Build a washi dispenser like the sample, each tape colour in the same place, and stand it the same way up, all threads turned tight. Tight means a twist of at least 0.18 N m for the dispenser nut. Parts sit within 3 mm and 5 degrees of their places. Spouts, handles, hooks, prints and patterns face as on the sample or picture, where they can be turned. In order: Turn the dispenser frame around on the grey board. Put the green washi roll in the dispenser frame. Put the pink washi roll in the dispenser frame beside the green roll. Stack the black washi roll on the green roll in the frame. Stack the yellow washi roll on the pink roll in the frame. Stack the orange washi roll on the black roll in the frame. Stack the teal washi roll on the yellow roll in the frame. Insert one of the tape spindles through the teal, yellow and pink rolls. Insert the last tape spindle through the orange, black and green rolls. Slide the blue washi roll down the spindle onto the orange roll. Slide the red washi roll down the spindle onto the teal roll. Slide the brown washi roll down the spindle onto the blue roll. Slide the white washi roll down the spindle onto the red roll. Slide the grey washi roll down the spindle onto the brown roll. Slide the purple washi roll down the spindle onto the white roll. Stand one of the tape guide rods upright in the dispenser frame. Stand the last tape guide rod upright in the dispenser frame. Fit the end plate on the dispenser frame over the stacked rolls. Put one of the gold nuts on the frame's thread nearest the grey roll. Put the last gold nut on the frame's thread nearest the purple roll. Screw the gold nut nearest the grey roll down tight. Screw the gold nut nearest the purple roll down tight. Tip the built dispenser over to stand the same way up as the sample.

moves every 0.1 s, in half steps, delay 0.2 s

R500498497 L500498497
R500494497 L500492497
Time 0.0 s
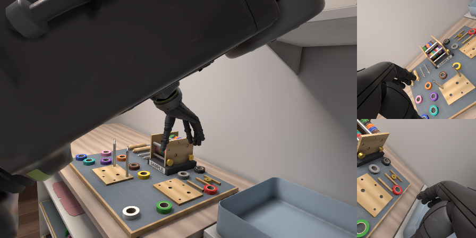C511 R505545391500600500574500568081t513490603i518589604m503590605r489590602l476588586e518483307 L413514434500600500427500432081t513510603i518411604m503410605r489410602l476412586e333492384

R500480497e499482502 L500480497e500482503
R500460497e499464502 L501460496e502464501
R501442496e500448500 L501442496e503450502
R501434496e498444499 L501434496e502444504
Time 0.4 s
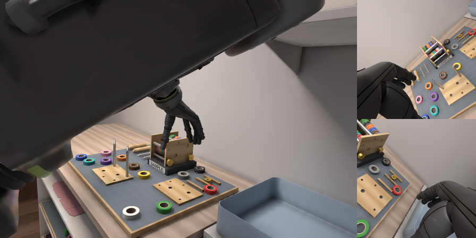C511 R505543391500600500574500568081t513490603i518589604m503590605r489590602l476588586e518480307 L413511434500600500427500432081t513510603i518411604m503410605r489410602l476412586e333489384

R501436496e500444500 L500436497e502446504
R500440497e499444502 L500440497e500444503
R500448497e500446503 L500448497e500444500
R500462497e501454506 L500460497e498450499
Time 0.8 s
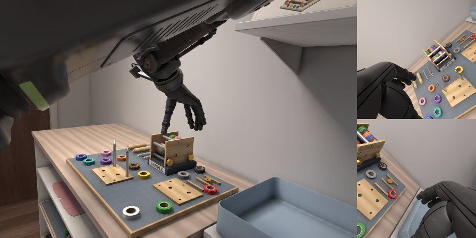C511 R505533391500600500574500568081t513490603i518589604m503590605r489590602l476588586e518471307 L414501434500600500427500432081t513510603i518411604m503410605r489410602l476412586e333481385

R500478497
hold
hold
hold
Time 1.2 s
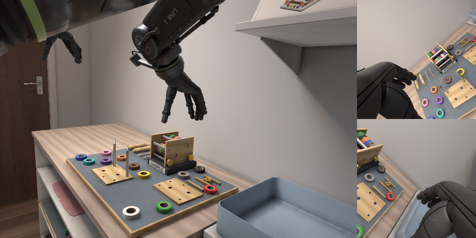C511 R505528391500600500574500568081t513490603i518589604m503590605r489590602l476588586e518465307 L413497434500600500427500432081t513510603i518411604m503410605r489410602l476412586e333474384

hold
hold
B501503500
B503510500
B506518500
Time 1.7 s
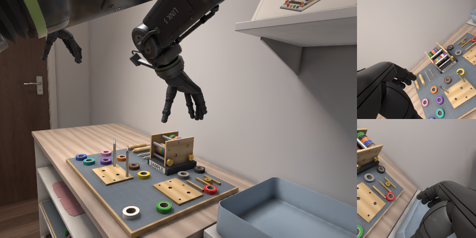C511 R505528391500600500574500568081t513490603i518589604m503590605r489590602l476588586e518465307 L414496434500600500427500432081t513510603i518411604m503410605r489410602l476412586e333474385

B508526500
B510534500
B512540500
B514546499
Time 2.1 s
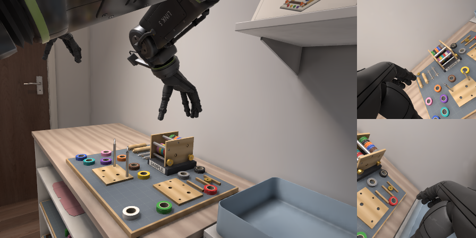C511 R500528401500600500574500568081t513490603i518589604m503590605r489590602l476588586e513465317 L409496443500600500427500432081t513510603i518411604m503410605r489410602l476412586e328474394

B515551499
B516555500
B518558500
B519561500
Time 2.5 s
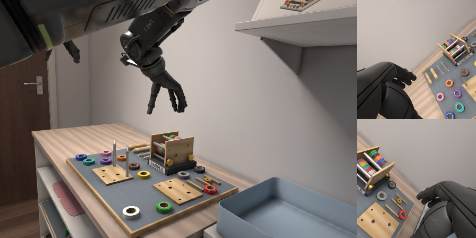C511 R491528420500600500574500568081t513490603i518589604m503590605r489590602l476588586e503465337 L400496463500600500426500432081t513510603i518411604m503410605r489410602l476412586e319474414

B519563499
B518563500
B518562500
B518560500
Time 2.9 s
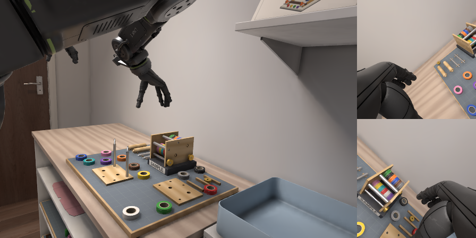C511 R479528445500600500574500568081t513490603i518589604m503590605r489590602l476588586e491465361 L388497488500600500426500432081t513510603i518411604m503410605r489410602l476412586e307474439

B518557499
B516553499
B515549500
B513543500
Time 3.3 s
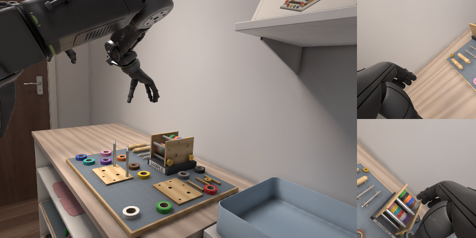C511 R468528468500600500574500567081t513490603i518589604m503590605r489590602l476588586e480465384 L377497511500600500426500432081t513510603i518411604m503410605r489410602l476412586e296474462

B511537500
B509530500
B507523500
B505515500
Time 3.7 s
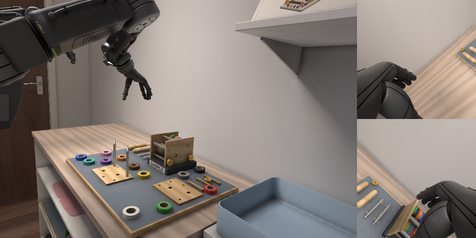C511 R460528483500600500574500567081t513490603i518589604m503590605r489590602l476588586e473465399 L369497526500600500426500432081t513510603i518411604m503410605r489410602l476412586e288474477

hold
hold
hold
hold
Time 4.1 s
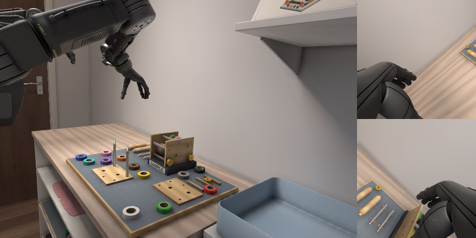C511 R459528487500600500574500567081t513490603i518589604m503590605r489590602l476588586e472465402 L368497530500600500426500432081t513510603i518411604m503410605r489410602l476412586e287474481

hold
hold
hold
hold
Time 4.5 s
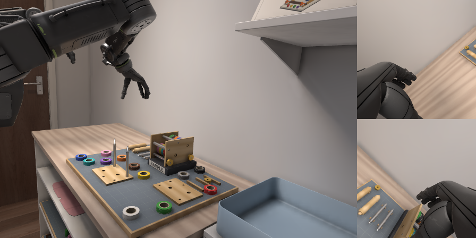C511 R459528487500600500574500567081t513490603i518589604m503590605r489590602l476588586e471465403 L368497530500600500426500432081t513510603i518411604m503410605r489410602l476412586e287474481

hold
R498500496
R490504497501500508500
R472514497502502524500
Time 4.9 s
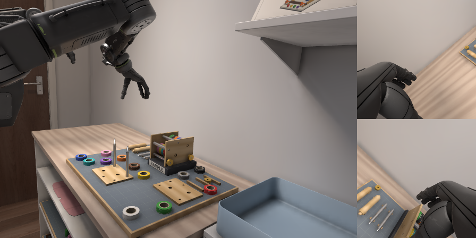C511 R459528487500600500574500567081t513490603i518589604m503590605r489590602l476588586e471465403 L368496530500600500426500432081t513510603i518411604m503410605r489410602l476412586e287474481

R449524495506506546500
R420528494510510571500
R395524491512516595500e543564482
R375506491513524621500e552582473
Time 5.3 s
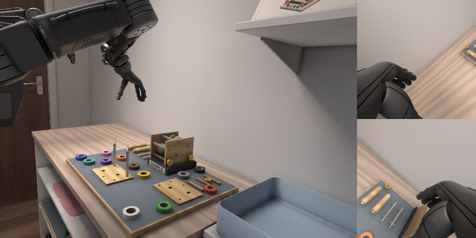C511 R451531487480598502574513566081t513490603i518589604m503590605r489590602l476588586e475470402 L368496530500600500426500432081t513510603i518411604m503410605r489410602l476412586e287474481

R370478492513536645500e557600462
R383438494511548669500e562618446
R419396496507560688500
R478358496501572703500
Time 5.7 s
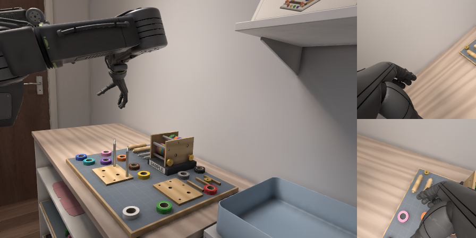C511 R429529487422560517558558557081t513490603i518589604m503590605r489590602l476588586e483483397 L368496530500600500426500432081t513510603i518411604m503410605r489410602l476412586e287474481

R551338495490580718500
R622344485477582726500
R672372474466574727500
R690410463458558721500e498628394
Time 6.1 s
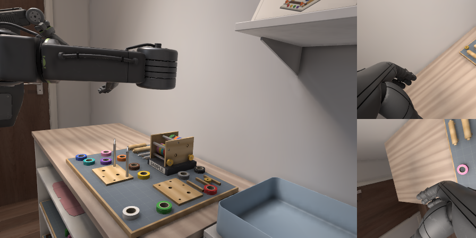C511 R430503488424463554488589544081t513490603i518589604m503590605r489590602l476588586e490506382 L368496530500600500426500432081t513510603i518411604m503410605r489410602l476412586e287474481

R678446456457538713500e485614412
R651472452456516703500
R621492449459496695500
R600506447466482690500
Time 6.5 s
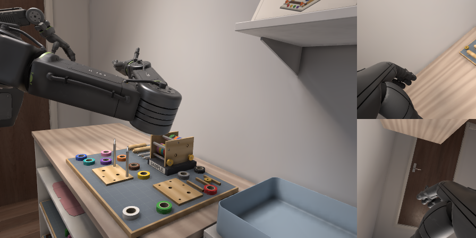C511 R461490483511438578417537541081t513490603i518589604m503590605r489590602l476588586e490524367 L368496530500600500426500432081t513510603i518411604m503410605r489410602l476412586e287474481

R592522441470478684500
R601548430467484679500e458578435
R617588410456496673500e457566409
R628638378437510665500e453548377
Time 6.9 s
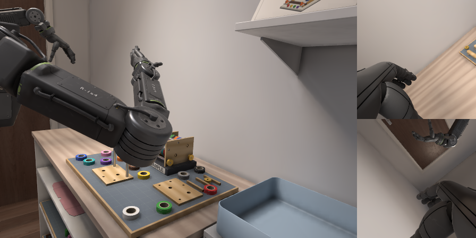C511 R478494475545487589419453534081t513490603i518589604m503590605r489590602l476588586e485536358 L368496530500600500426500432081t513510603i518411604m503410605r489410602l476412586e287474481

R623676344418524643500e454520353
R599686320404530618500e457490348
R567672309400530593500e463464360
R536644311403528573500e470448377
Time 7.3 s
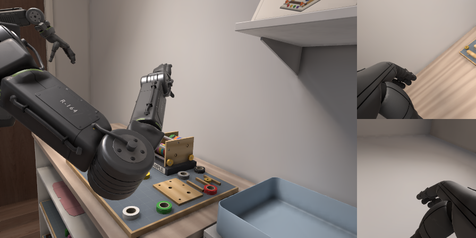C511 R497520453535555576478426564081t513490603i518589604m503590605r489590602l476588586e478541337 L368496530500600500426500432081t513510603i518411604m503410605r489410602l476412586e287474481

R512614321409524557500e478438398
R495584336416520548500e484434419
R483560357426516538500e490434439
R478538380438512531500e494442454
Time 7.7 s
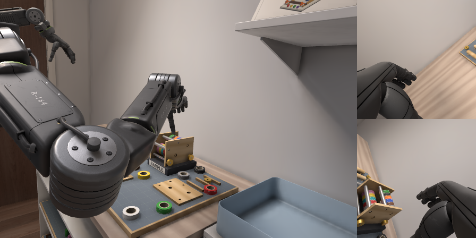C511 R501542424515593534510464593081t513490603i518589604m503590605r489590602l476588586e473533319 L368496530500600500426500432081t513510603i518411604m503410605r489410602l476412586e287474481

R479524406451508524500e497450466
R483512431464504516500e500464480
R489506457476502510500
R492502477
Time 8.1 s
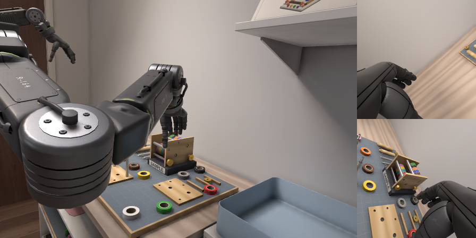C511 R498548406502600506518494598081t513490603i518589604m503590605r489590602l476588586e472525313 L368496530500600500426500432081t513510603i518411604m503410605r489410602l476412586e287474481

hold
hold
hold
hold
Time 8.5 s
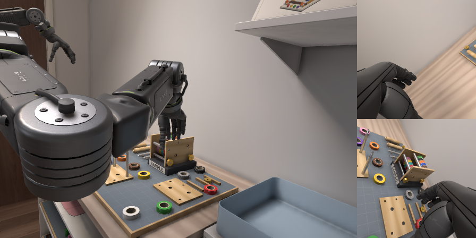C511 R497548404500600500519500598081t513490603i518589604m503590605r489590602l476588586e472523312 L368496530500600500426500432081t513510603i518411604m503410605r489410602l476412586e287474481

hold
hold
hold
R498498496
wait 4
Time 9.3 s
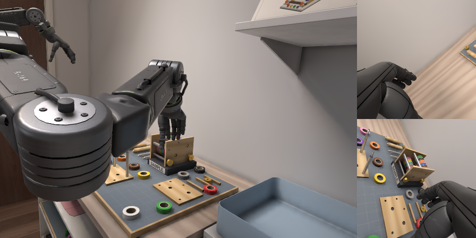C511 R497548403500600500519500598081t513490603i518589604m503590605r489590602l476588586e472523312 L368496530500600500426500432081t513510603i518411604m503410605r489410602l476412586e287474481

hold
Li499500500m500511500r500504501
Li497500500m500533492r500524499l501513505
Li496500500m501547473r501550481l504539502
Li496500500m502539461r502549459l506553481
Lm502519467r502528457l505539461
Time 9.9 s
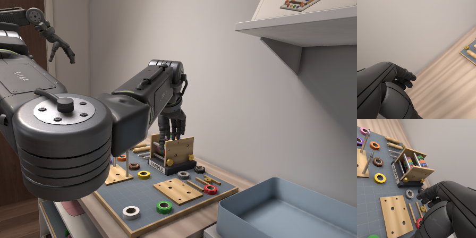C511 R497548403500600500519500598081t513490603i518589604m503590605r489590602l476588586e472523312 L368496530500600500426500432075t513510603i516411604m503434601r489427603l477420590e287474481

Lr501508476l502516466
Lm500501494r500501493
Lr500500498l500499494
L498500499r500500498l500499497
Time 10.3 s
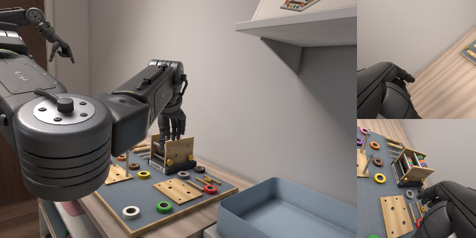C511 R497548403500600500519500598081t513490603i518589604m503590605r489590602l476588586e472523312 L368496530500600500426500432060t513511603i513412604m505463564r491467559l482468554e287474481

L503506500497500498500
L510518500493498493500r500500498e502520514
L523534499487496488500e506538526
L540552497480492483500e509558539
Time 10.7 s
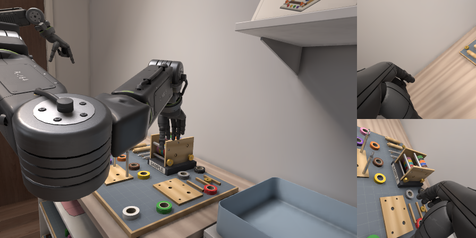C511 R497548403500600500519500598081t513490603i518589604m503590605r489590602l476588586e472523312 L368497530500600499426500432060t513511603i513412604m505464563r491467557l482467551e287475482

L563568491474492478500e523578556
L590580481466494475500e538592570
L622584465462498475500e561598583
L653584443458502477500e587600591
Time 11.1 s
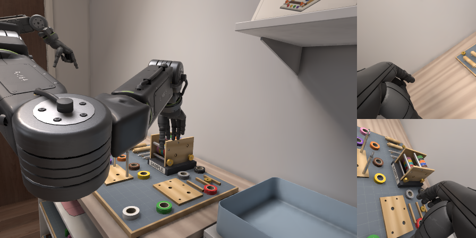C511 R497548403500600500519500598081t513490603i518589604m503590605r489590602l476588586e472523312 L375505529510599488429499430060t513511603i513412604m505464563r491467556l482467550e290486489

Re500500500 L681578414460508481500e618592596
L701568379462512485500e648574595
L712552345469518492500e673550589
L708540312478524499500e701518577
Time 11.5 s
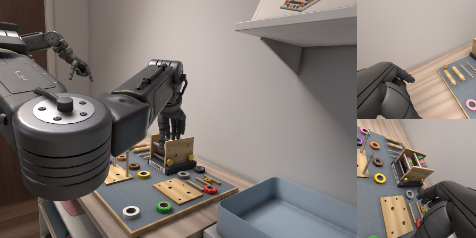C511 R497548403500600500519500598081t513490603i518589604m503590605r489590602l476588586e472523312 L400519520521591465427491432060t513511603i513412604m505464563r491467556l482467550e306502504

L691532288489526505500e718486557
Re500502500 L664532273500526510500e722454535
L631536272513526512500e719428508
L595546284524524515500e709406481
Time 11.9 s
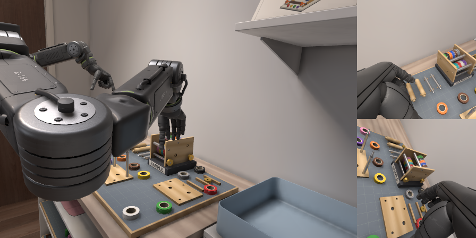C511 R497548403500600500519500598081t513490603i518589604m503590605r489590602l476588586e472523312 L432526490516586452420483443060t513511603i513412604m505464563r491467556l482467550e339502515

L561556310532520513500e691388455
L534564344539516511500e670384433
L515568385543512509500e643382419
L500568421545508506500e619392411
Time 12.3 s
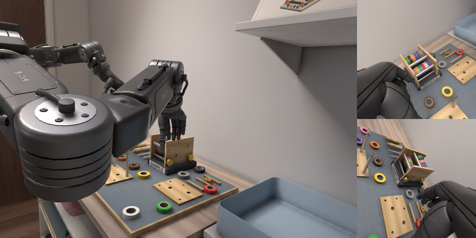C511 R497548403500600500519500598081t513490603i518589604m503590605r489590602l476588586e472523312 L448533457503592462414483451060t513511603i513412604m505464563r491467556l482467550e370486510

L494562454544506505500e596404409
L489552477540504502500e574420415
L489540495534502500500e556436427
L490528503526500499500e538454444
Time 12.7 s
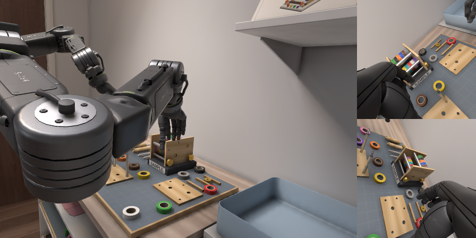C511 R497548403500600500519500598081t513490603i518589604m503590605r489590602l476588586e472523312 L449544445498599485413491452060t513511603i513412604m505464563r491467556l482467550e387471496

L492516504516500499500e523470462
hold
L496502502
hold
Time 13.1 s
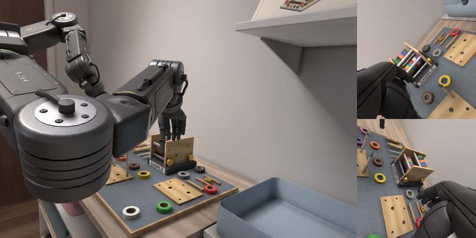C511 R497548403500600500519500598081t513490603i518589604m503590605r489590602l476588586e472523312 L448549445498600498412498452060t513511603i513412604m505464563r491467556l482467550e392464489

R497498500
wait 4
L496498499
hold
L494498501
hold
hold
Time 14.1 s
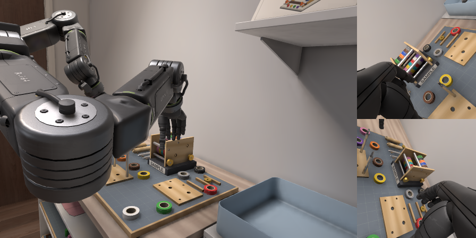C511 R497548403500600500519500598081t513490603i518589604m503590605r489590602l476588586e472523312 L447549445498600499412498452060t513511603i513412604m505464563r491467556l482467550e392464488

hold
L496500499i500501500
L497508498t500494501i500506501
L497522498503500500500t500489501i500511501
L498546499t500488501i500510500
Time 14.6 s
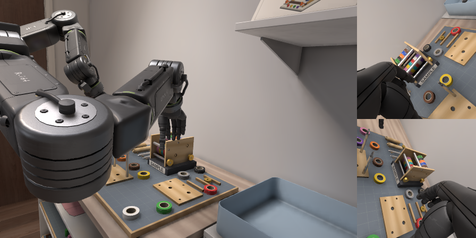C511 R497548403500600500519500598081t513490603i518589604m503590605r489590602l476588586e472523312 L447549445498600499412498452059t513510603i513415605m505464563r491467556l482467550e392464489

L497570500t500487500
L497590500t500488500i500507499e535582513
L497600500t500488500i500510500e533598516
L496606499t500489499i500511499m500500499r500499499l501500499e531602512
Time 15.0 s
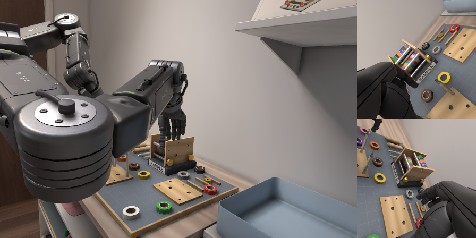C511 R497548403500600500519500598081t513490603i518589604m503590605r489590602l476588586e472523312 L447557445498600500412499452037t513495605i513427606m505464563r491467556l482467550e397471489

L496608499t500501500i500501500m500499500l501500500
L496604499t500499500i500501500m500499500e516604512
L497596500t501487498i502515497m500500499r500500499l500500499e509600511
L497578500t500499500i500501500m500501500r500500501l500501500
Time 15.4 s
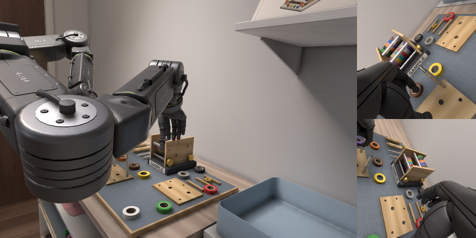C511 R497548403500600500519500598081t513490603i518589604m503590605r489590602l476588586e472523312 L447574445498600500412498452025t513487604i513435605m505463562r491466555l482467550e401488490

L496556502t499502500l500501500
L496532499m500500501
hold
Lt500501500l500499500
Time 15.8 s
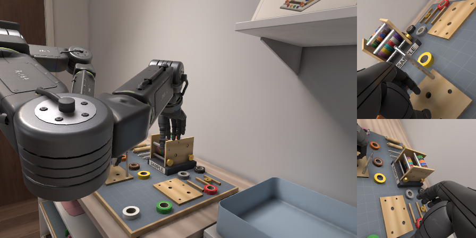C511 R497548403500600500519500598081t513490603i518589604m503590605r489590602l476588586e472522312 L447586445498600500412499452021t513484604i513437605m505464562r491466556l482468550e402499491

Lr500500499
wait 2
L499506502498502499500
L500516500497504500500e491524509
L500524500497506500500e487536511
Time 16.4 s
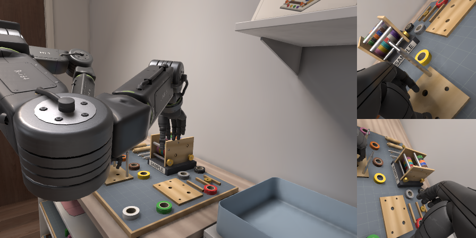C511 R497548403500600500519500598081t513490603i518589604m503590605r489590602l476588586e472522312 L447587445498600500412499452023t512486604i513436605m505463563r491466555l482467550e402499491

L498528499497506500500e486540512
L499524502497506500500e487534511
L497522500e489532509
Le487532508
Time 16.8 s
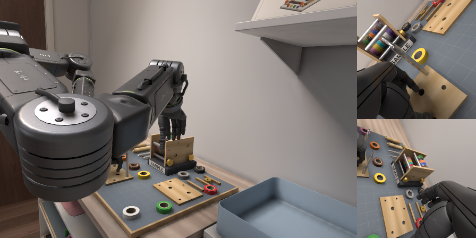C511 R497548403500600500519500598081t513490603i518589604m503590605r489590602l476588586e472523312 L447591445498600499411498455023t512486604i513436605m505463563r491466555l482467550e400505492

L498508499
L498506496
L497506490500504500500e500516497
L496506485501512498500e493522503
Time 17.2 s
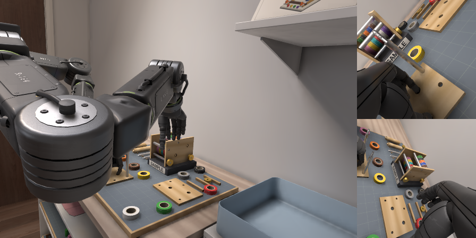C511 R497548403500600500519500598081t513490603i518589604m503590605r489590602l476588586e472523312 L448593445498600498410497456024t512486604i513436605m505463563r491466555l482467550e398508494

L495504479501524498500t502500501e484530508
L492504477501536498500t503501501e477530515
L492506477498544499500t503502501i501501500e473526517
L490506480498548499500t503503501e474514518
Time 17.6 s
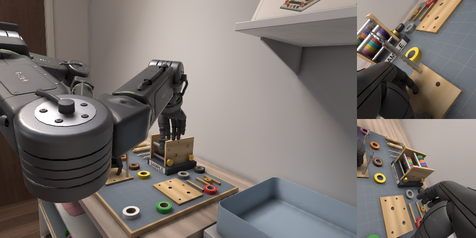C511 R497548403500600500519500598081t513490603i518589604m503590605r489590602l476588586e472523312 L447593443497600499407497463022t511484604i512435605m505463563r491466555l482467550e397511495

L490506483498550499500t503504501e480498518
L489506487500552500500t502505501e484488515
L490506490500552500500t500507501i502502500e488480513
L487506493498552499500e493472510
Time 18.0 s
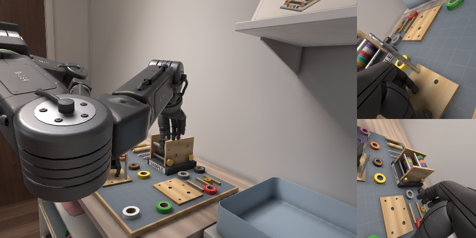C511 R497548403500600500519500598081t513490603i518589604m503590605r489590602l476588586e472523312 L446592441497600499401497487019t515481604i511435605m505463563r491466555l482467550e393511498

L486506495498552499500t497508501i503501500e494472508
L487508498498552499500t496509501e495472506
L487508498500552500500t495509501e500470503
L487508501500554500500t495508500e507464497
